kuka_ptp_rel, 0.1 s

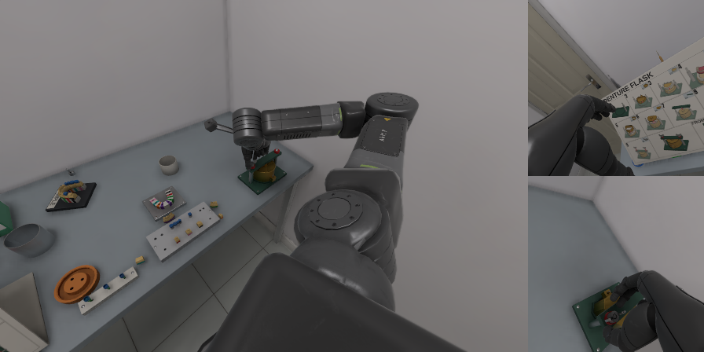R joints 64 95 -67 128 51 -92 109, 339 -498 874, 0 0 -100, 29 -96 0, 37, tips 13 22 124, 23 75 125, 7 72 125, -10 40 62, -22 40 56. L joints 53 110 -29 137 74 -49 49, 396 362 1065, 34 0 -94, -94 0 -34, 96, tips 15 12 123, 21 -106 124, 4 -106 125, -13 -107 122, -28 -104 102. Torso joints 229. Base. Head -60 43. Camera 81 -72 1318, 30 -63 -71, -86 -50 9

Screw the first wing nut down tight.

R: GRIP(34.8)
R: SET_index({index_x -0.7, index_y -1.3, index_z -0.6})
R: SET_ring({ring_x 0.1, ring_y -0.2, ring_z 1.2})
R: SET_little({little_x 0.4, little_y -0.2, little_z 1.6})
